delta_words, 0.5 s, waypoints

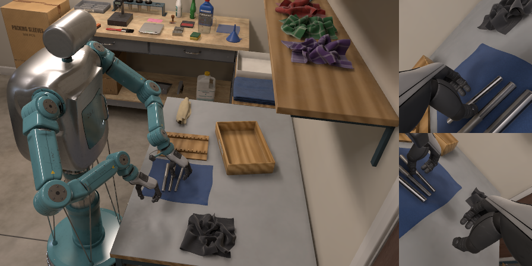R -141 1076 1000, 0 100 0, 100 0 -6, 31, tips 15 24 125, 21 70 125, 4 70 126. L -22 1132 1190, 0 100 0, -99 0 17, 31, tips 15 -24 124, 21 -70 126, 4 -70 125. Base. Camera 1960, 4 59 80, 100 -6 0

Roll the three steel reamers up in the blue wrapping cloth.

R left 4 down 8 away 27 tipaway 0 open 1t500501500i500500500m500500500 L left 9 up 20 away 11 tipaway 0 open 1t500501500i500499500m500500500 B500500500
